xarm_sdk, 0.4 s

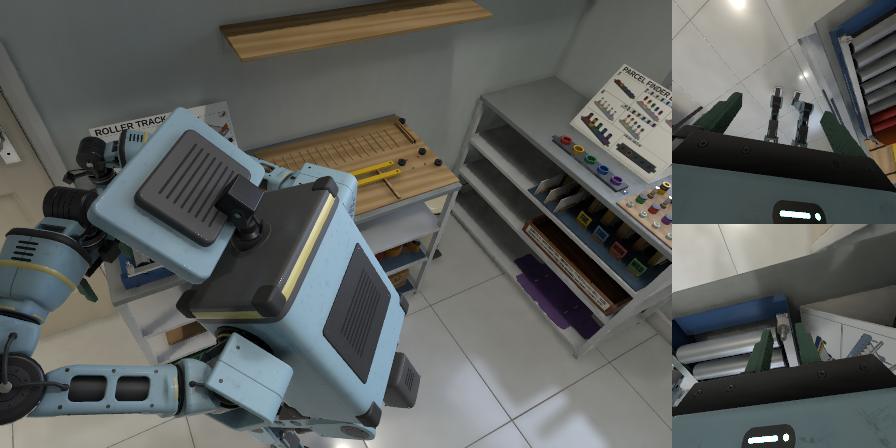R 689 -175 863, 0 0 -100, 71 -71 0, 32. L 413 129 1066, 0 0 -100, 0 -100 0, 110. Base. Camera -164 510 1880, 16 -64 -75, -95 -31 7
right.set_servo_cartesian([688.8, -174.8, 863.3, 180.0, 0.1, 45.1])
right.set_gripper_position(248)
left.set_servo_cartesian([413.0, 128.9, 1065.6, 180.0, 0.0, 0.1])
left.set_gripper_position(850)
base.move(0.0, 0.0, 0.0)

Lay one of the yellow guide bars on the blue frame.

right.set_servo_cartesian([627.7, -222.1, 886.9, 180.0, 0.1, 45.0])
right.set_gripper_position(275)
left.set_servo_cartesian([412.8, 128.7, 1065.7, 180.0, 0.0, 0.1])
